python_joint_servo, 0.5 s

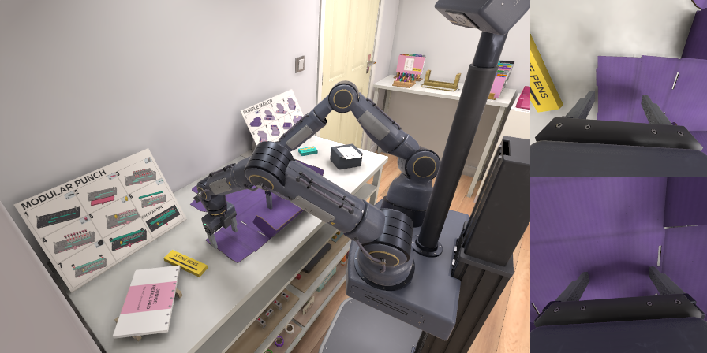R joints -24 58 -13 82 -12 47 34, 529 -60 835, 0 0 -100, -16 -99 0, 110. L joints 9 50 6 75 -25 57 0, 571 247 856, -1 -7 -100, -16 -98 7, 85. Torso joints 511. Base. Camera -8 797 1594, 49 -69 -54, -84 -54 -6
right.servo_j([-0.414, 1.005, -0.221, 1.440, -0.207, 0.818, 0.599])
right.gripper.move(0.110)
left.servo_j([0.157, 0.881, 0.100, 1.300, -0.428, 0.993, -0.009])
left.gripper.move(0.085)
torso.move(0.511)
base.move(0.000, 0.000, 0.000)

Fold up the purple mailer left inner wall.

right.servo_j([-0.417, 1.037, -0.231, 1.432, -0.215, 0.810, 0.609])
left.servo_j([0.120, 0.869, 0.095, 1.323, -0.425, 0.991, 0.029])
torso.move(0.510)
base.move(0.000, 0.000, 0.001)
